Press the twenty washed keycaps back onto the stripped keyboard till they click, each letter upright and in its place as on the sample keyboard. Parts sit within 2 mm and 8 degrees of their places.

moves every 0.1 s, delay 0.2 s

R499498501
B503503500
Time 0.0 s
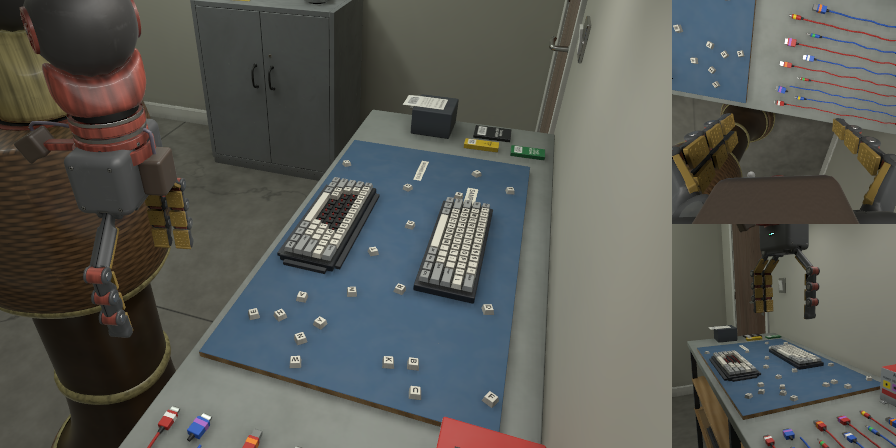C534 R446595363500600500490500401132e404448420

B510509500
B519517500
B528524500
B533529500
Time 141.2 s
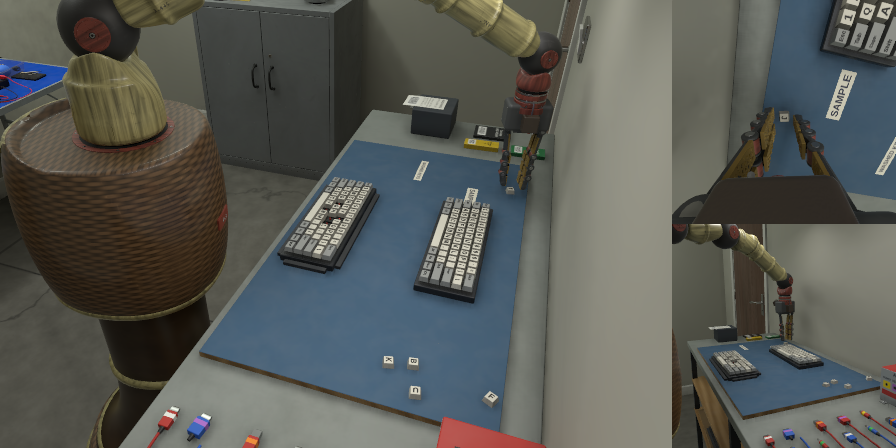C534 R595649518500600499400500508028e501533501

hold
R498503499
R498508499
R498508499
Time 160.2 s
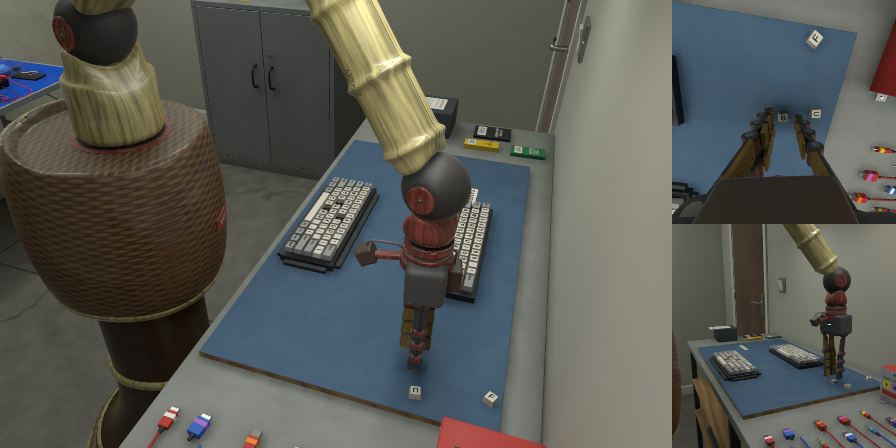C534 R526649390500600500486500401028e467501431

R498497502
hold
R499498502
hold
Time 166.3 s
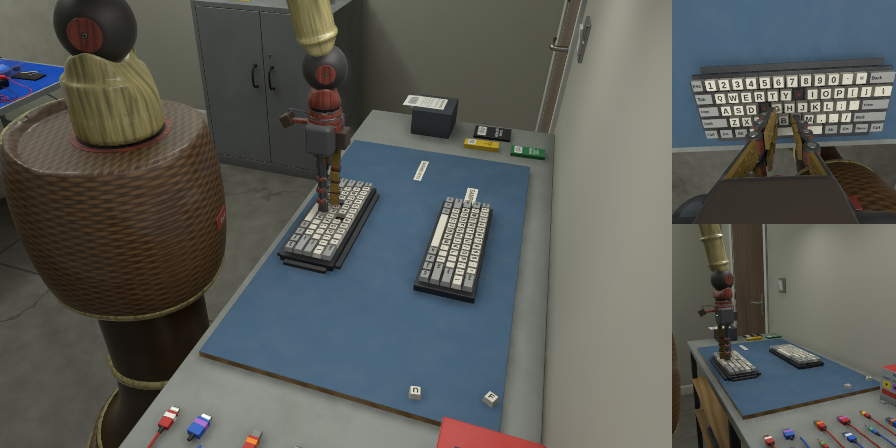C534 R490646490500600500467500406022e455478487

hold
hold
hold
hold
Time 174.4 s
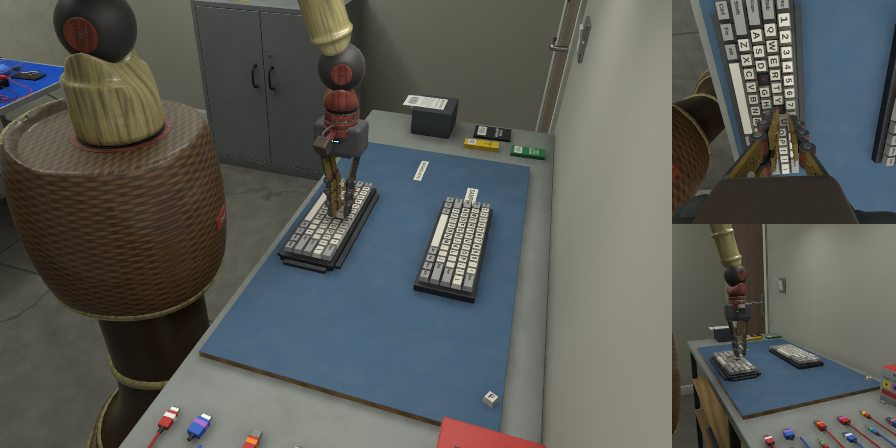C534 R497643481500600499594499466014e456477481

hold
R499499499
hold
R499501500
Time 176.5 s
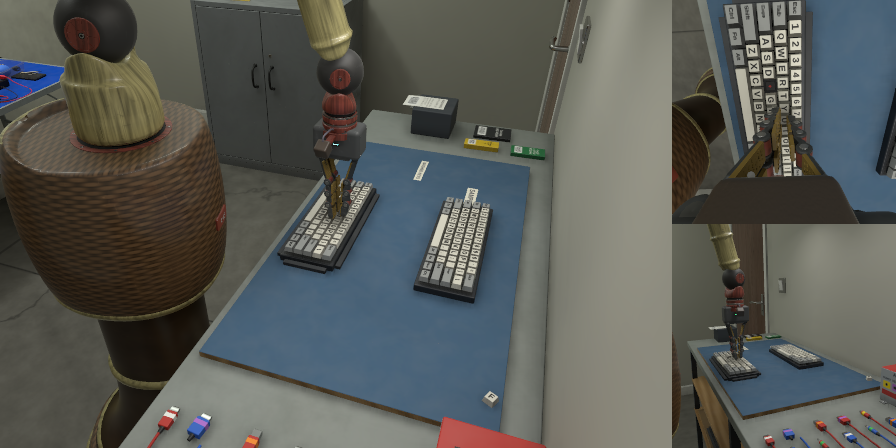C534 R497645482500600500594500467000e457479482

hold
R499502499
R499506499
R499510499
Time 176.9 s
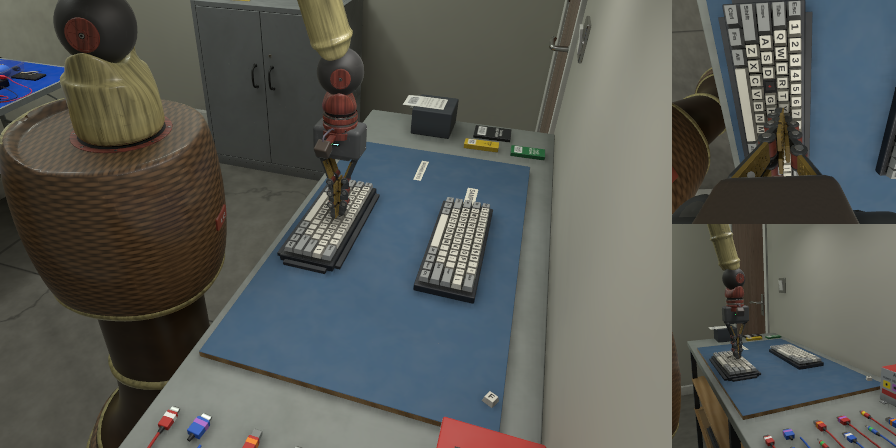C534 R497645482500600500594500467000e457479482

R499511499
R499511500
hold
hold
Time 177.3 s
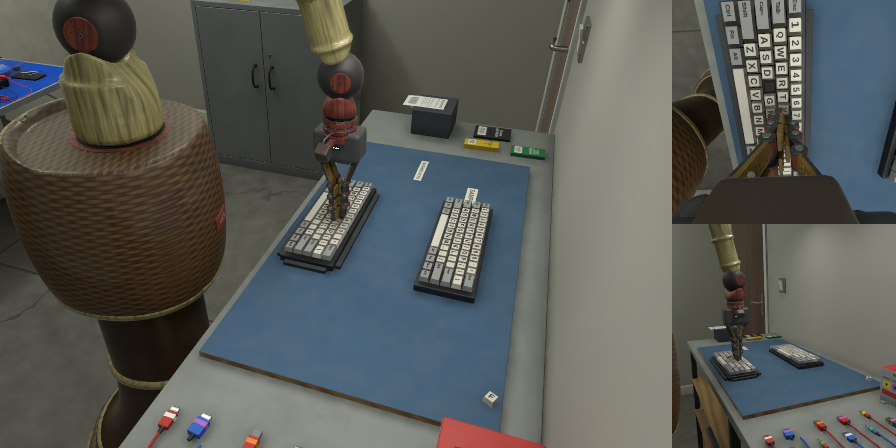C534 R497647482500600500594500467000e459481482

R499500500
R500491498500500499522
R505486488500502499500
R509487474500504500500
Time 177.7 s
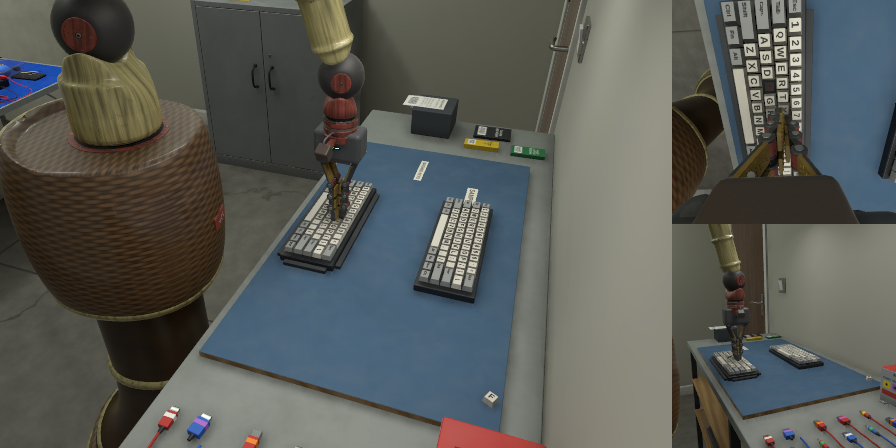C534 R498647482500600500594500467000e458480482

R518491458500505500500
R524495447500506500500
R528498442500507500500
R528498441500508500500
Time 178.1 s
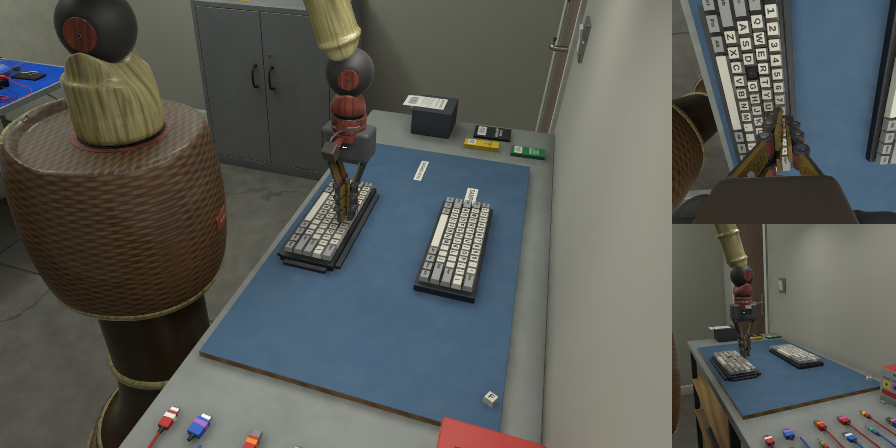C534 R505643466500600500592500460014e459480472

R527498442499508500500
R527498442499507499500
R527499443499507499500
R528498442499507499500
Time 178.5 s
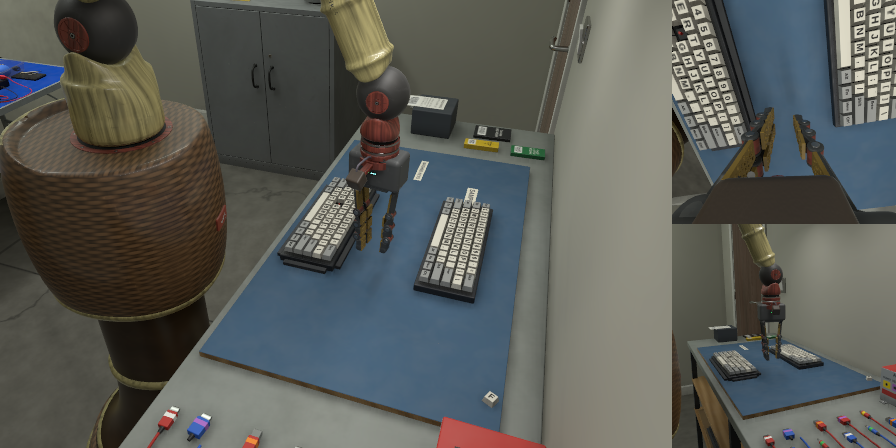C534 R516643444499600501587501451028e463485459

R528498442499507500500
R528498443499508500500
R527499443499508500500
R527499443498507499500
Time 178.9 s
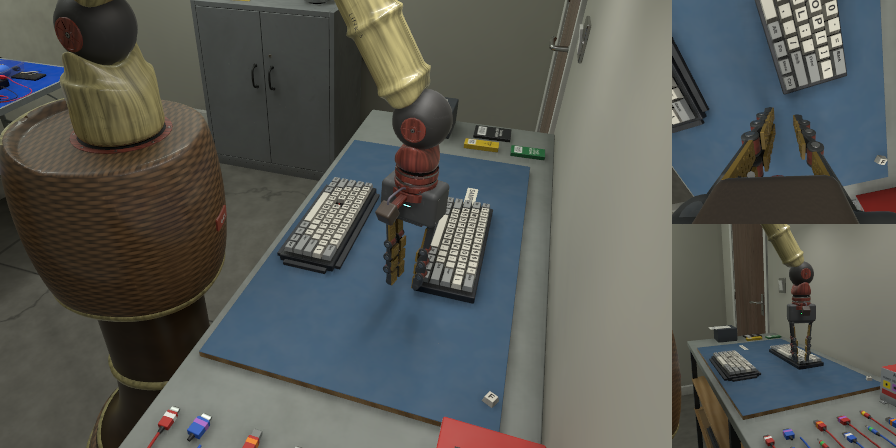C534 R530643417499600501581501441028e468493446

R527499444498507499500
R527499444499507499500
R527502444499507499500
R526506448499507499500
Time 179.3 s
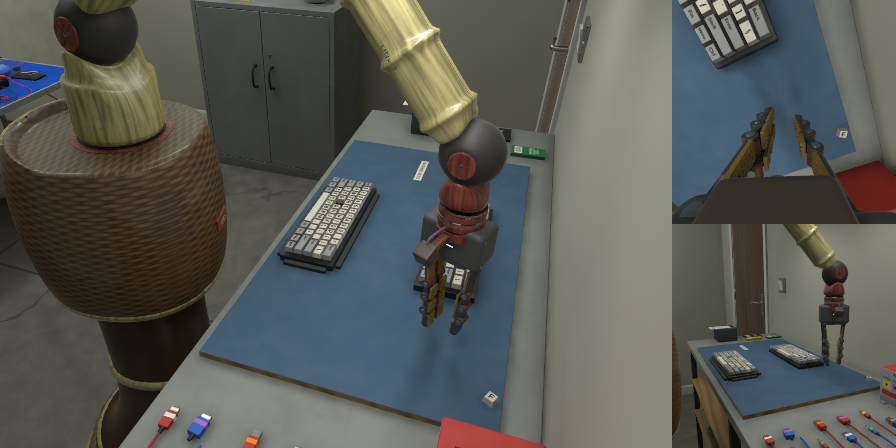C534 R541643395500600501575501434028e473505433

R519511462499506500500
R511512478499504499500
R504507493
hold
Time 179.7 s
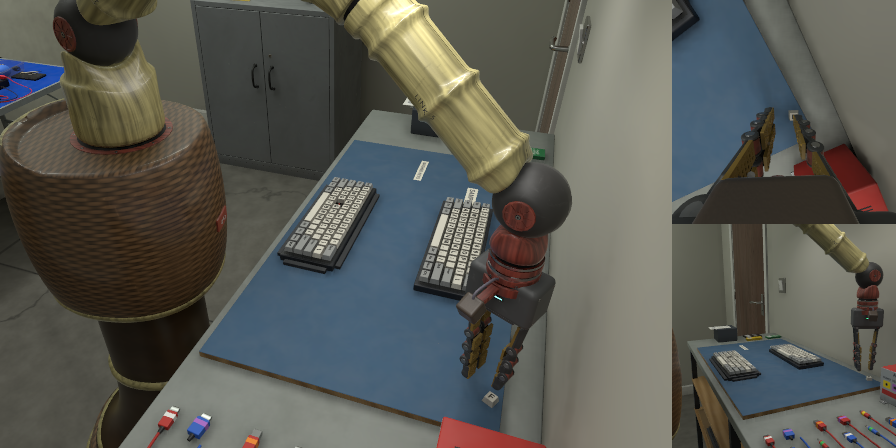C534 R550647375499600501569502427028e478520424

hold
hold
hold
hold
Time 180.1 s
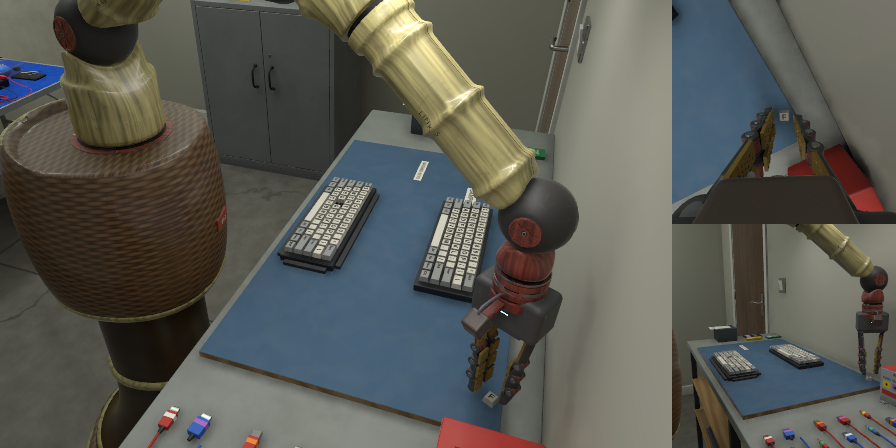C534 R551648375500600500568500427028e478520424

R500499501
R500499501
hold
hold
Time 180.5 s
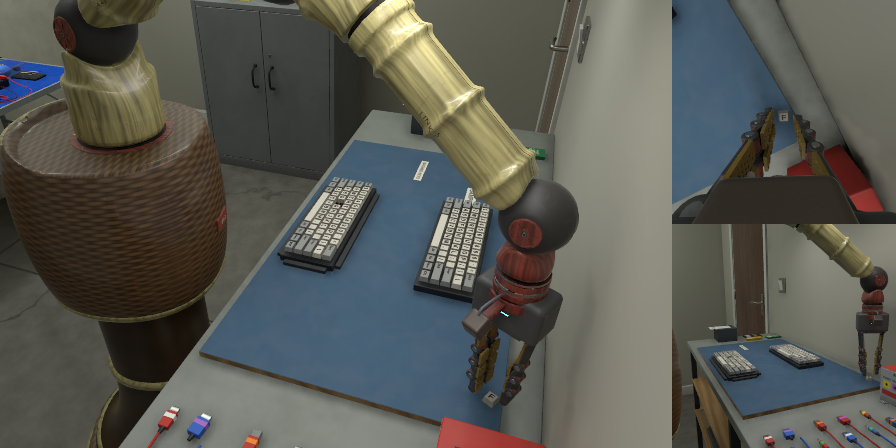C534 R551649374500600500568500427028e478520424

hold
R499503501
R499508501
R499509501
R499505501500500500482
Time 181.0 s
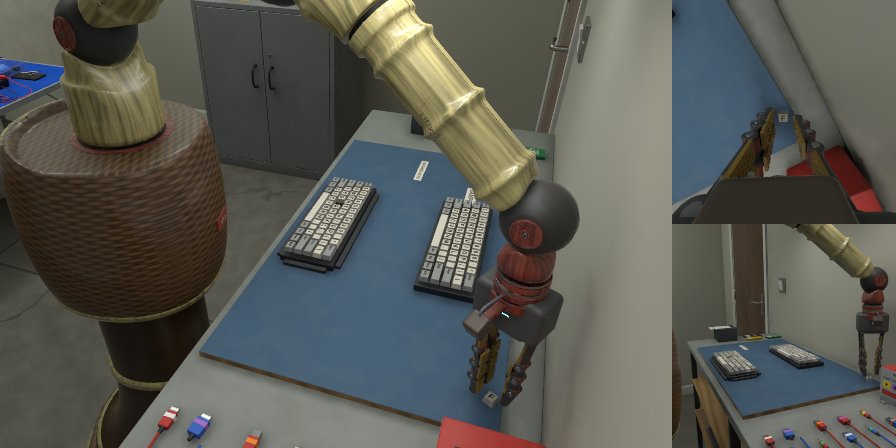C534 R552651374500600500568500427028e478522424

hold
hold
hold
hold
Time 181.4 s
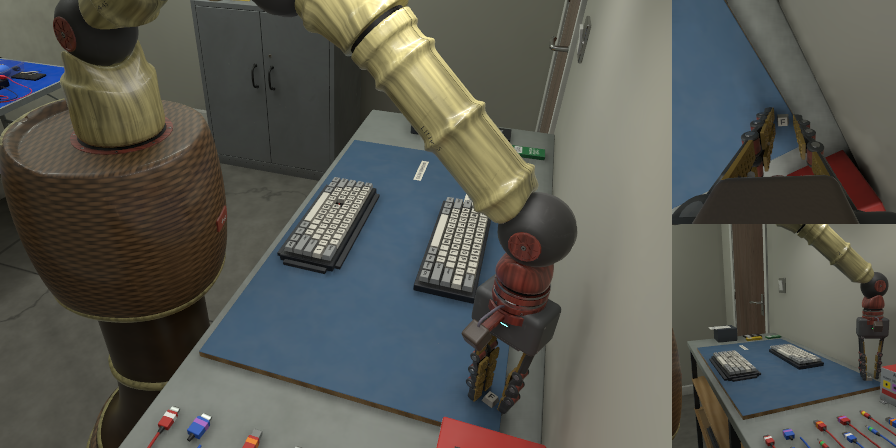C534 R552653374500600500568500427028e479523423

hold
hold
hold
R498496502500501500495
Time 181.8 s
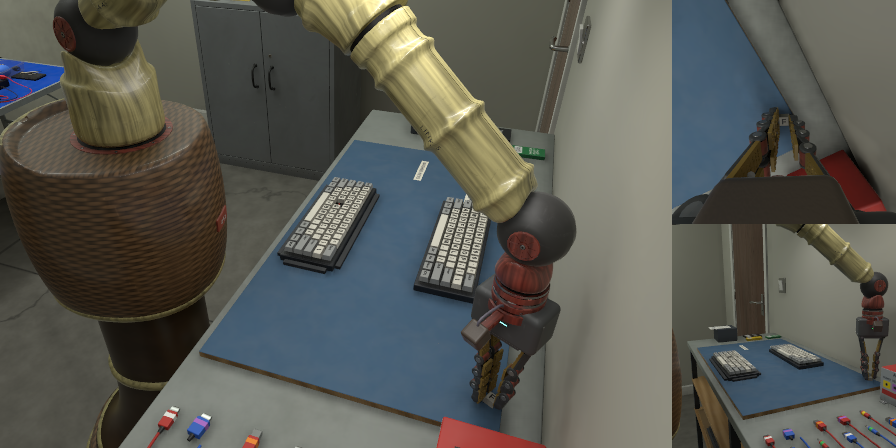C534 R552653374500600500568500427014e479523423

R496486507500504500500
R493475516499507500500
R486471533499510500500
R477476550500513500500
R473485559501515500500
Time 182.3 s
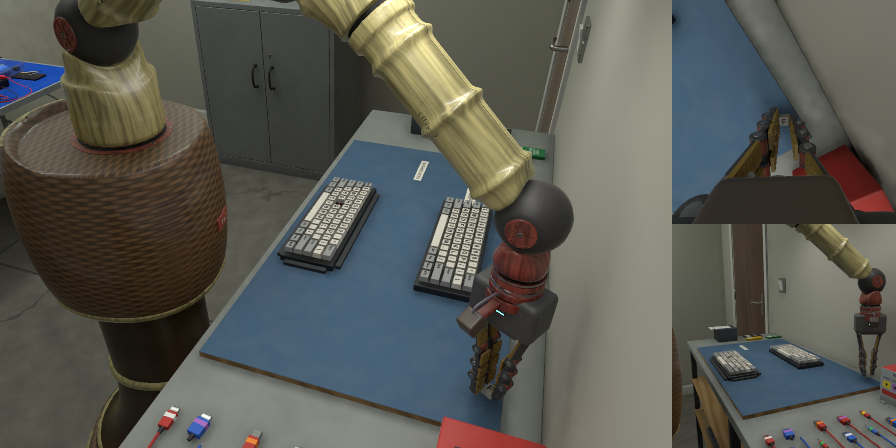C534 R550647379501600499563499422014e476512428

R473492560501515501500
R473498560501515501500
R474500559501514501500
R474500560501514501500
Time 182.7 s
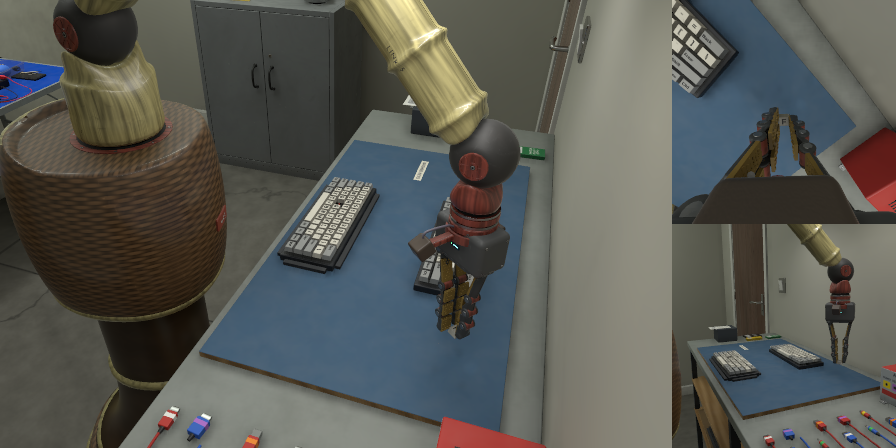C534 R539641403501600499545499410014e470497441

R473499561501515501500
R473498561501515500500
R473498560501515500500
R473499560501515500500
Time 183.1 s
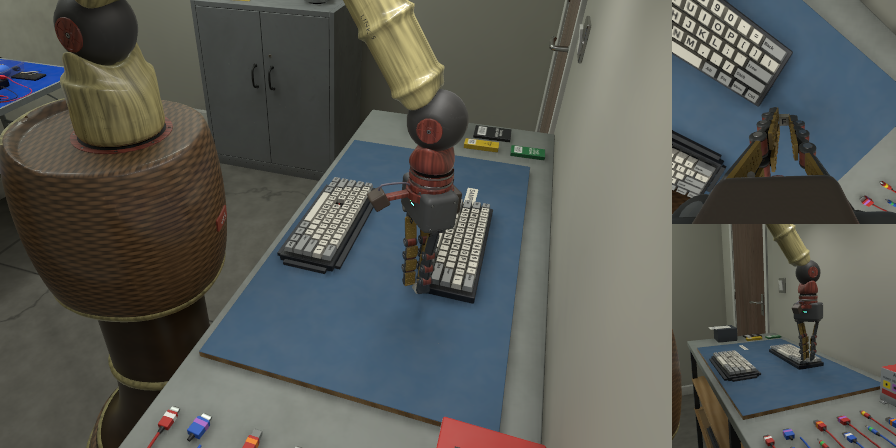C534 R527642428500600499524499403014e466488454

R474499560501514501500
R474499560501514501500
R474499560501515500500
R473500560501515500500
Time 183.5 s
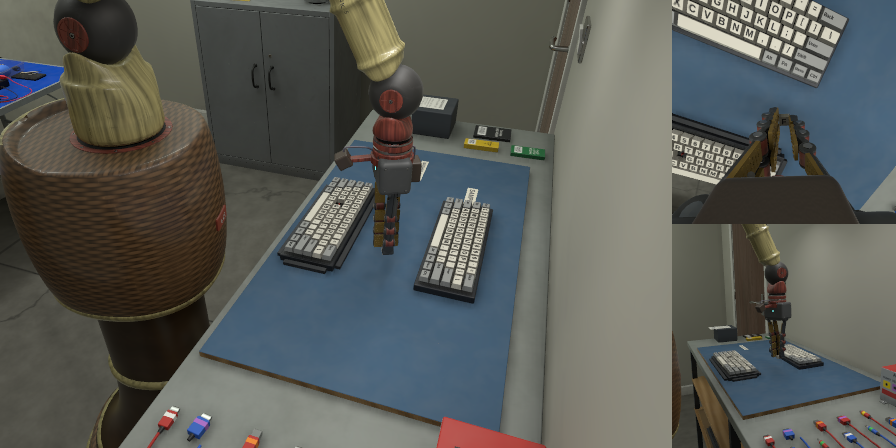C534 R516641453500600499503499400014e461482468

R473500560501515500500
R474501559502515500500
R475502556502514500500
R480504543502511501500
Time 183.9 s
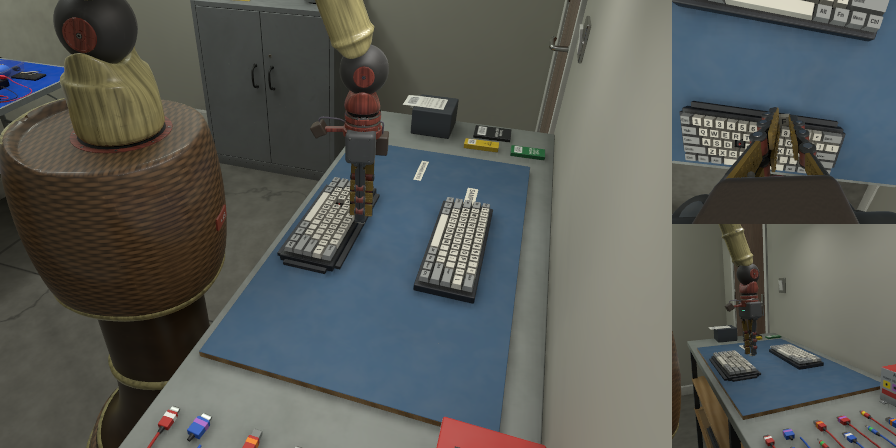C534 R505642479501600498481499402014e457478482

R488505528501507500500
R494504513
R498501503501501500500
hold
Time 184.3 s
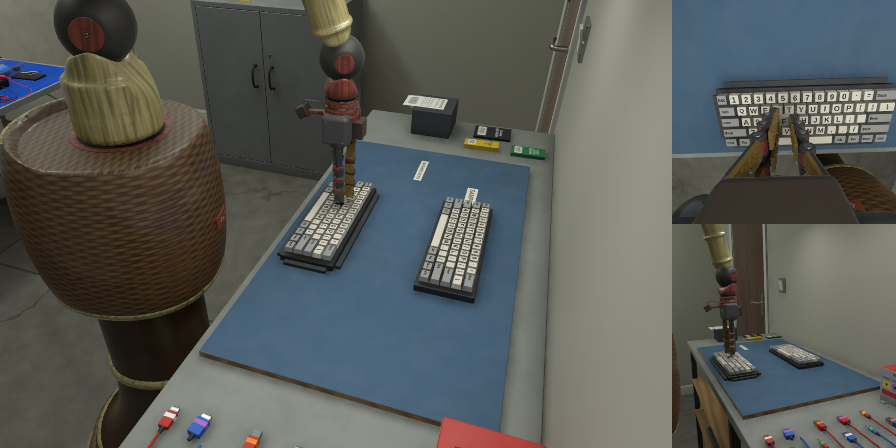C534 R497644495501600499467499406014e456478490

R499498499
hold
R499498500500500500500
R499500499
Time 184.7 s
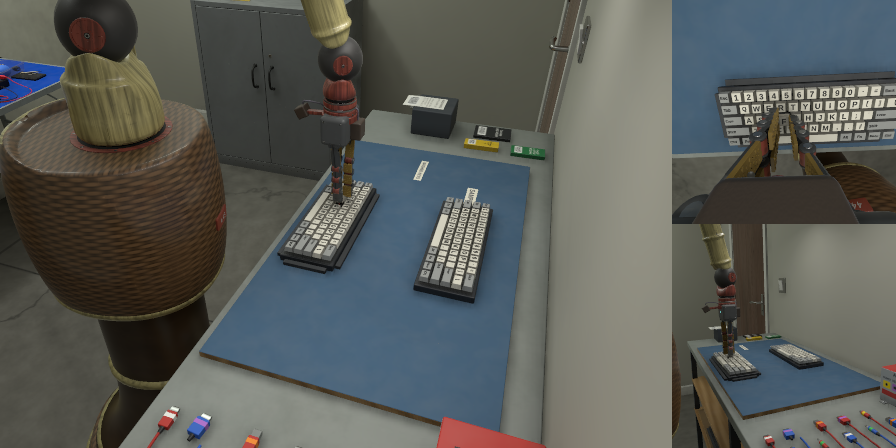C534 R497644495500600500467500406014e455478490

R499503499
R499505499
R499504500
R499502500500500500510
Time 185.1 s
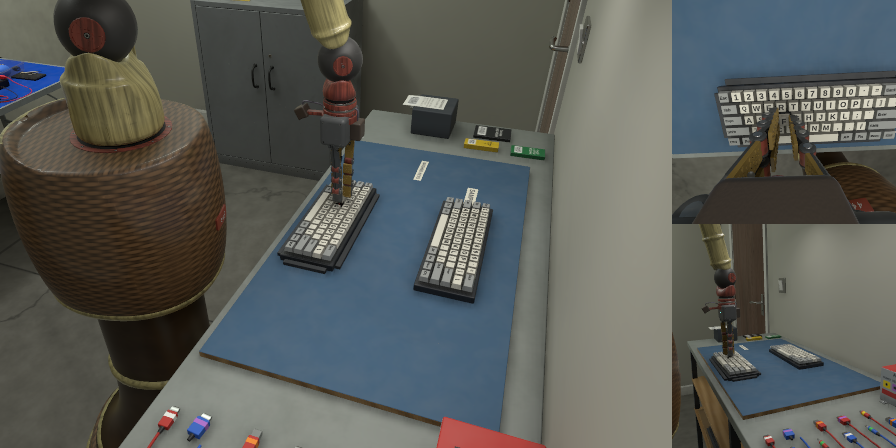C534 R497645496500600500467500406014e457479490

R499500499500500500508
hold
hold
hold
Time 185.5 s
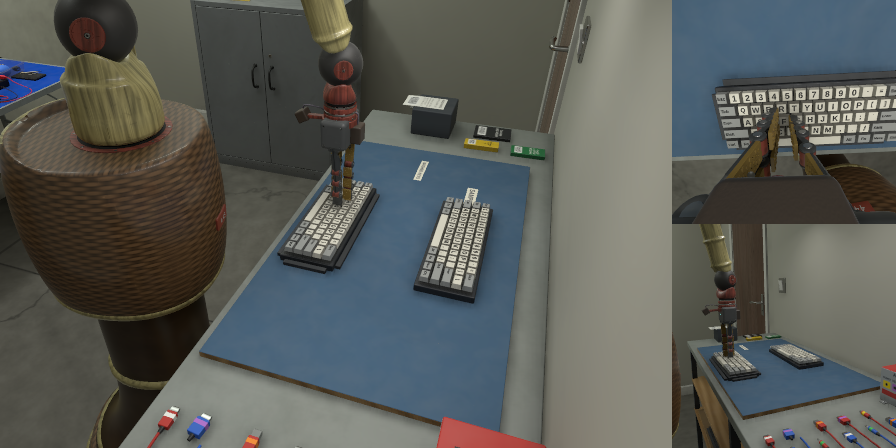C534 R497646496500600500467500406014e457480490

hold
hold
hold
R499497499
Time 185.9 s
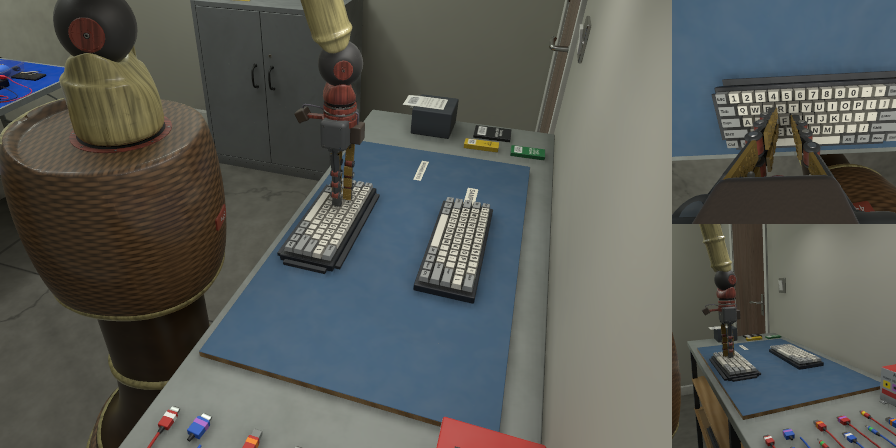C534 R497646496500600500467500406022e457480490

R499495499500500500478
hold
hold
hold
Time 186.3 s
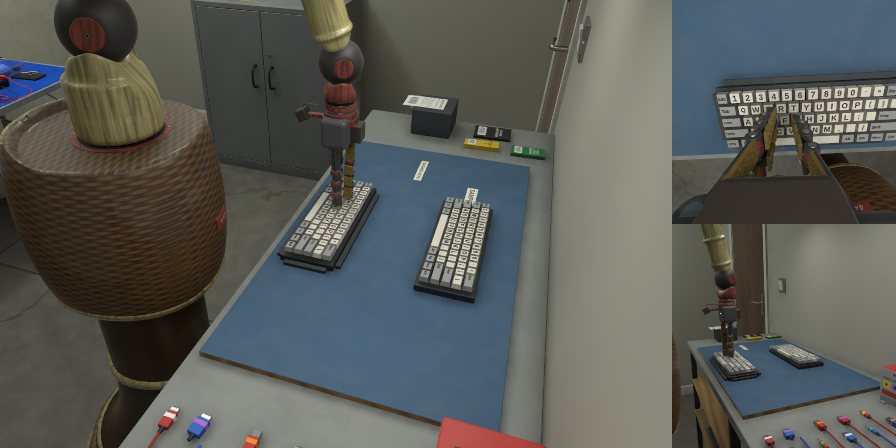C534 R497645496500600500467500406022e457479490

hold
hold
hold
hold
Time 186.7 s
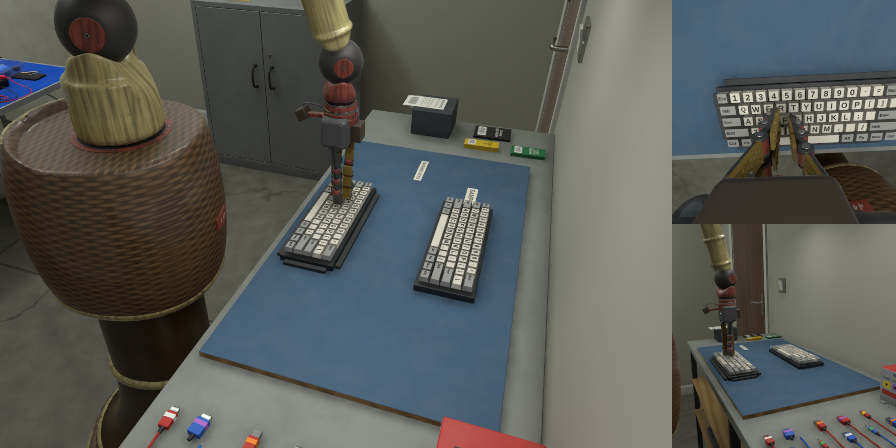C534 R497645496500600500467500406003e457479490

hold
R499502499
R499506499
R499510499
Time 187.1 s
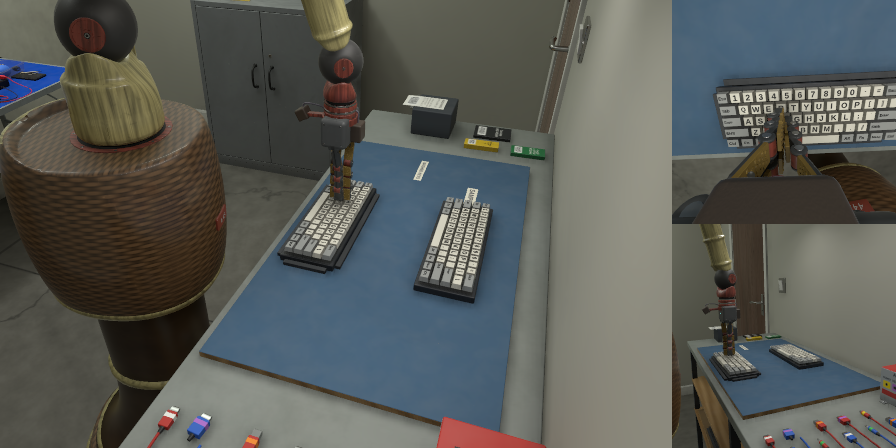C534 R497646496500600500467500406000e457480490

R499511499
R499512499
hold
hold
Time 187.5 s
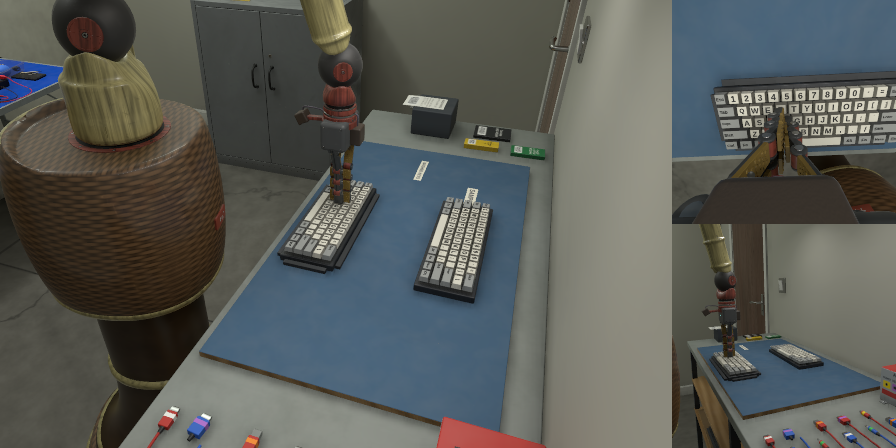C534 R497647495500600500467500406000e459481490

R499501500
R499490500500500500540
R499481500500500500540
R495475498500500499540
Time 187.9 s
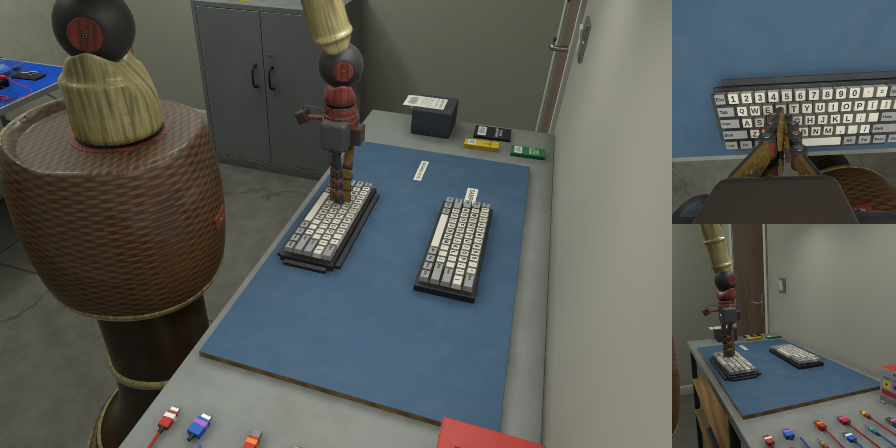C534 R498646496500600500467499406000e457480490

R489470495500500499540
R486466492501500500540
R482464488501500500540
R478466486500500501540
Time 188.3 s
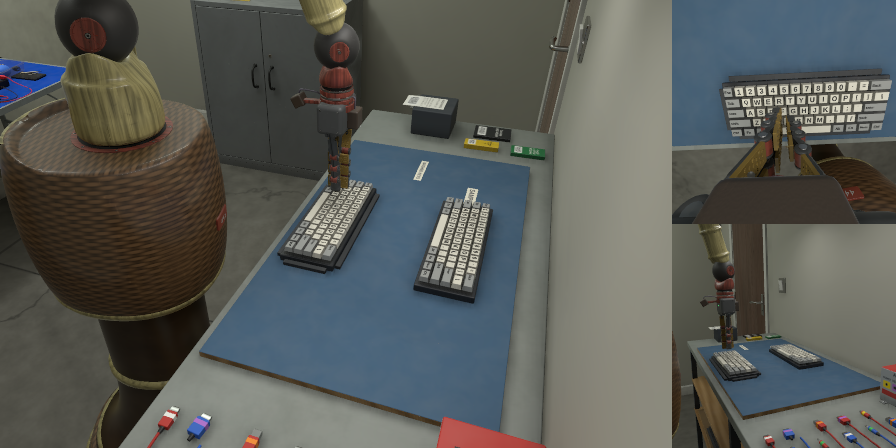C534 R495634494501600500467500406013e447471488

R479473486499500501540
R483480489500500501540
R489489493500500501540
R496496497500500500540
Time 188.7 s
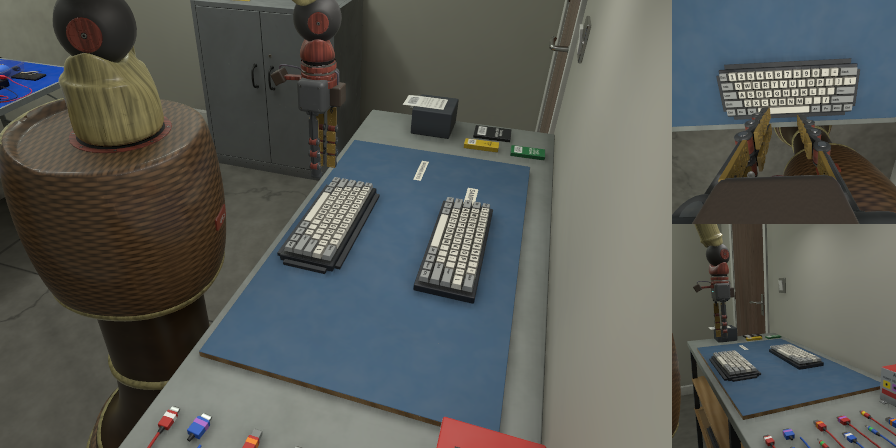C534 R486622489500600500467501406049e433463485

R500499499500500500540
R500499500500500500540
R499498499500500500540
R498498499500500500540
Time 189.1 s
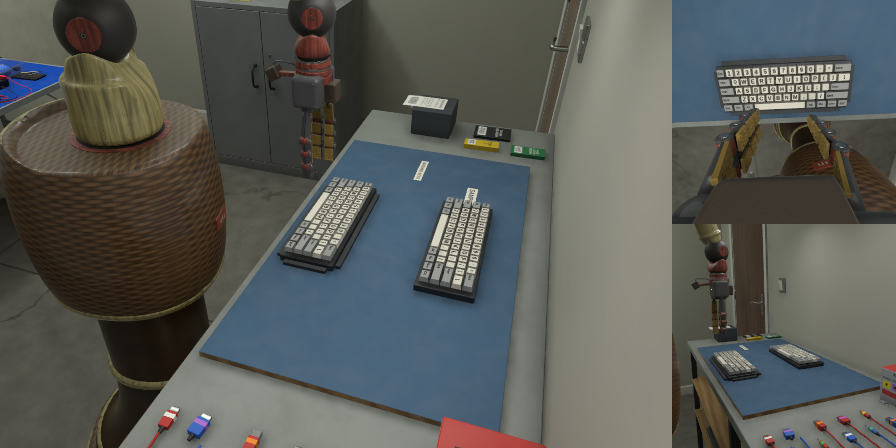C534 R486622488500600500467500406079e432462485

R498498499500500500540
R499499499500500500535
hold
hold
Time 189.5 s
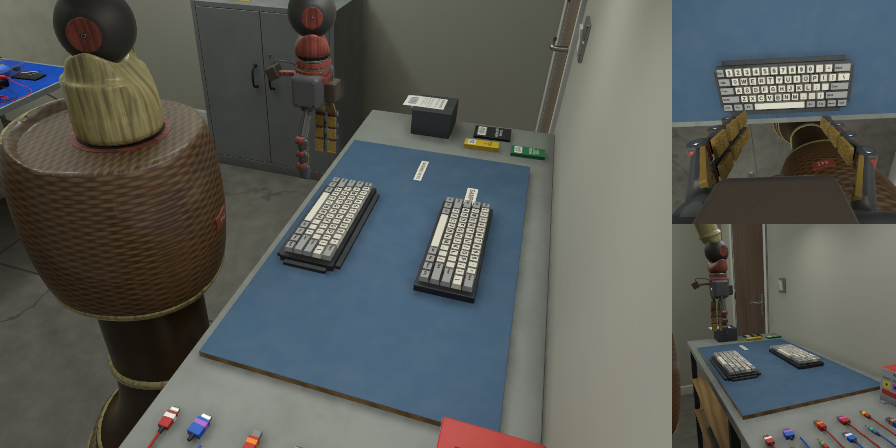C534 R486622488500600500467500406114e432462485

hold
R498498498
hold
hold
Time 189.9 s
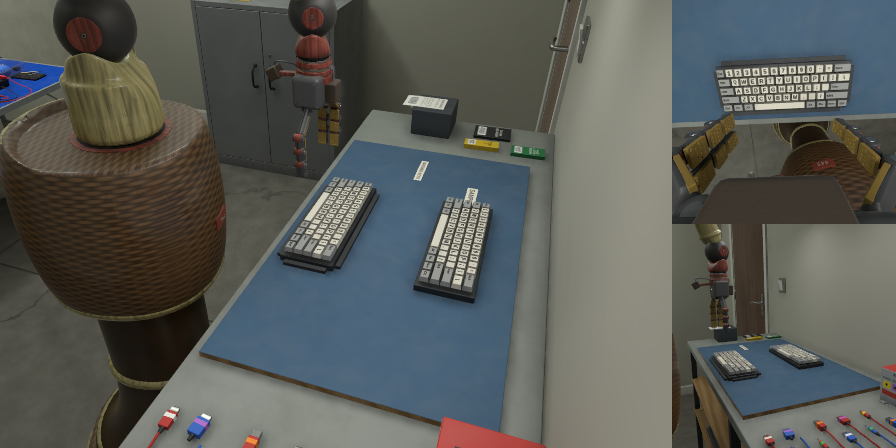C534 R486622488500600500467500406132e432462485

hold
hold
hold
hold
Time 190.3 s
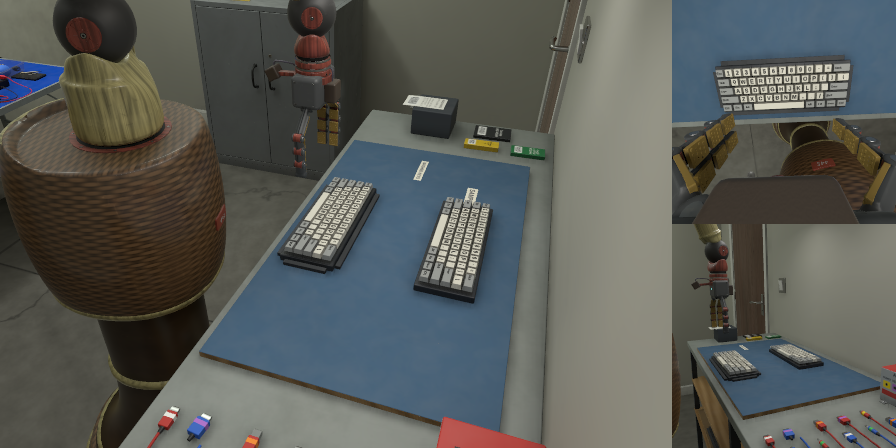C534 R486622488500600500467500406132e432462485

hold
hold
hold
hold
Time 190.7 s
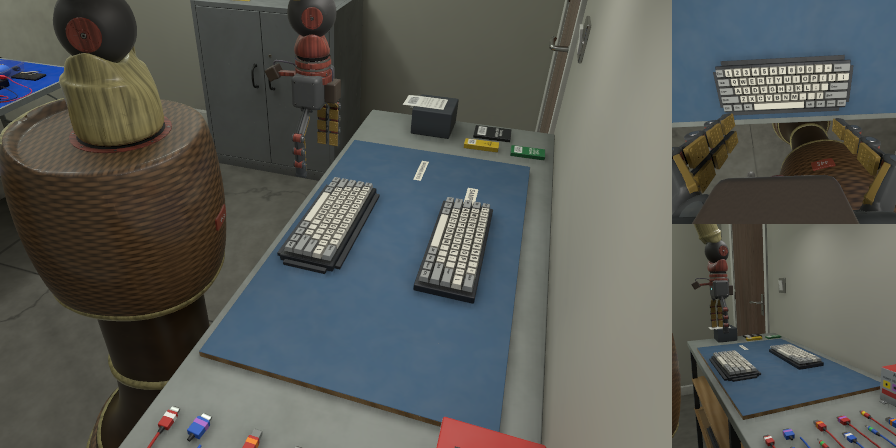C534 R485622488500600500467500406132e432462485

done
